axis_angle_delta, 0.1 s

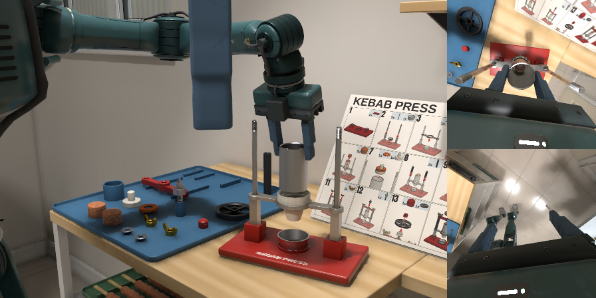R 378 -325 383, 0 0 -100, 0 -100 0, 110. L 526 217 206, 16 21 -97, 79 -62 0, 51. Base. Camera 376 -652 425, 3 97 -24, 100 -3 -2

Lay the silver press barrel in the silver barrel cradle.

right position: 0.0 0.0 0.0
left position: 0.1 0.0 -0.4; rotation: 0.02 -0.89 0.45 0.1; gripper: 4.1
base: 0.0 0.0 0.0
